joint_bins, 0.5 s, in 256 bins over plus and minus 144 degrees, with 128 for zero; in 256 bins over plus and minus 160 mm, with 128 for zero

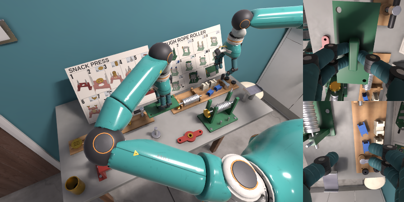R joints 144 62 -95 97 119 -87 64, 499 -112 205, 0 2 -100, 100 -2 0, 43, tips 0 -31 145, 12 29 146, -12 30 146. L joints 124 87 -69 114 -67 99 58, 446 250 205, 2 -2 -100, 100 0 2, 8, tips 0 13 145, 12 -12 147, -12 -12 146. Torso joints 371. Base. Camera 54 446 726, 61 -24 -75, -41 -91 -5

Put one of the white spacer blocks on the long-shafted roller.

121 126 126 117 124 130 118 88 128 128 128 128 128 128 128 128 128 128 128 128 128 128 128 128 0 128 128 128 128 128 128 128 128 128 129 128 128 128
